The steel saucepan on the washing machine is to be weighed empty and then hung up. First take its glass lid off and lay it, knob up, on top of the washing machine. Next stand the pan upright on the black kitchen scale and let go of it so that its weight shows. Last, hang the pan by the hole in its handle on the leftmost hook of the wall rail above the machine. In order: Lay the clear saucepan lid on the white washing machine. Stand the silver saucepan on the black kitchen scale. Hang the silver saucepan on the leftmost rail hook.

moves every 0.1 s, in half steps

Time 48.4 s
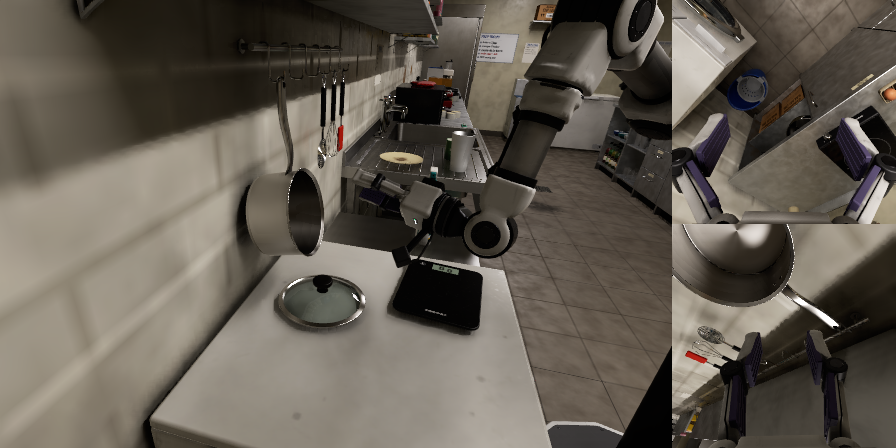C525 R514555406419491558467425442043e586488391 L617507269500600500550500413096e684437309

hold
hold
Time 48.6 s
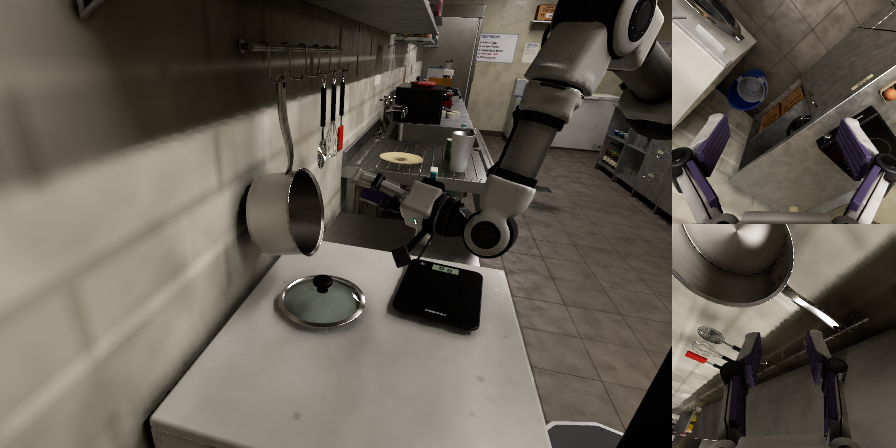C525 R514555406419491558467425442043e586488391 L617507269500600500550500413096e684437309

hold
hold
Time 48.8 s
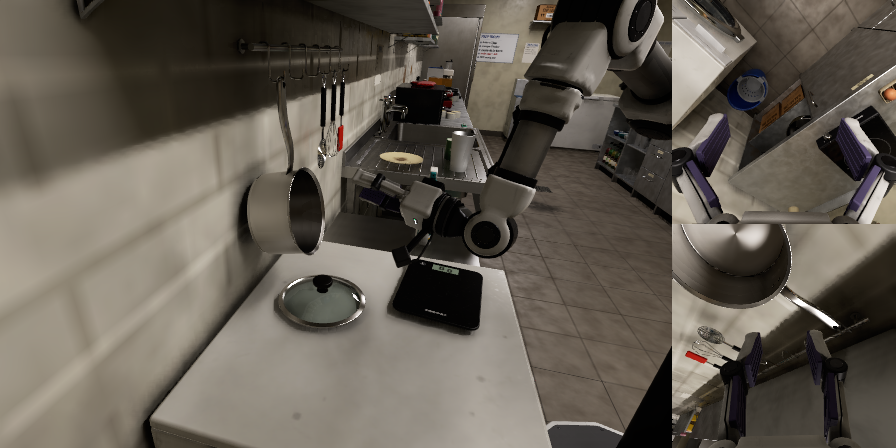C525 R514555406419491558467425442043e586488391 L617507269500600500550500413096e684437309

hold
hold
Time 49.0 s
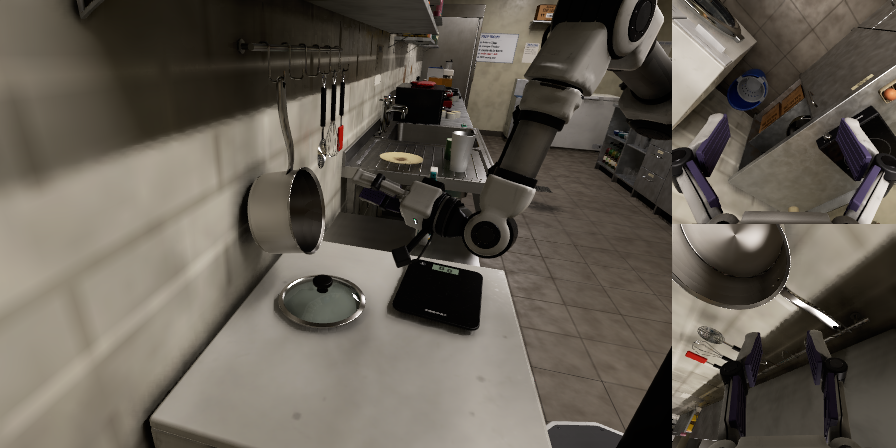C525 R514555406419491558467425442043e586488391 L617507269500600500550500413096e684437309

hold
hold
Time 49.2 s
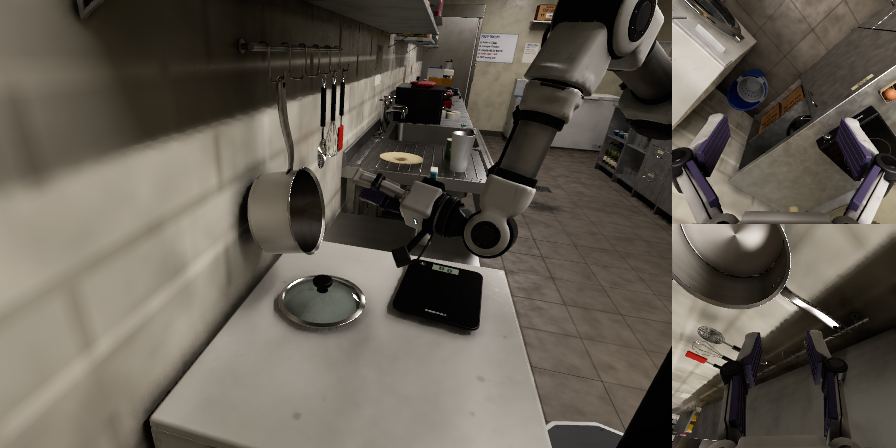C525 R514555406419491558467425442043e586488391 L617507269500600500550500413096e684437309

done
